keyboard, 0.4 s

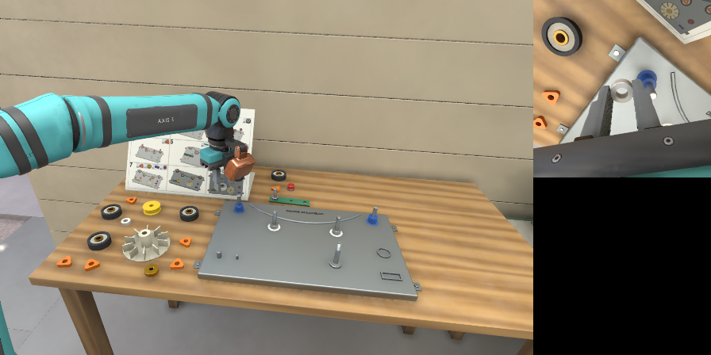R -111 482 782, -1 100 0, 72 0 69, 24. Camera 595, 2 50 86, 100 -4 0

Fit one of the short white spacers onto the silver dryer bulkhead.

> d85 f1 s41 x23
